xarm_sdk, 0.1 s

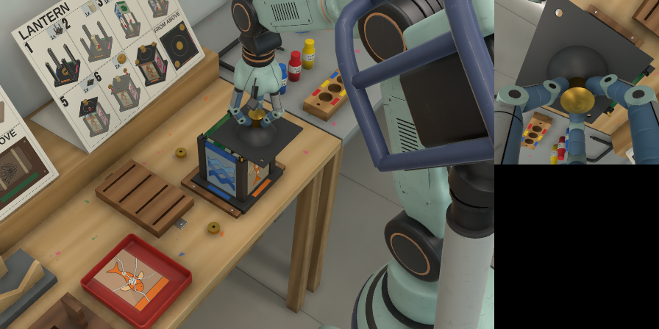R 336 -209 229, 0 0 -100, 95 -30 0, 21, tips 0 -18 146, 17 10 146, -16 10 147. Base. Camera 59 656 1099, 22 -63 -74, -94 -33 0
arm.set_servo_cartesian([335.8, -209.2, 228.8, -179.8, 0.0, 72.3])
arm.set_gripper_position(128)
arm.move_thumb(0.0, -17.7, 146.4)
arm.move_index(16.5, 9.9, 145.8)
arm.move_middle(-16.4, 9.9, 146.7)
base.move(0.0, 0.0, 0.0)

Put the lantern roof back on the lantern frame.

arm.set_servo_cartesian([364.4, -218.6, 224.9, -179.8, 0.3, 72.3])
arm.set_gripper_position(41)
arm.move_thumb(0.0, 3.0, 135.4)
arm.move_index(-8.3, -4.0, 129.9)
arm.move_middle(10.4, -6.9, 128.8)
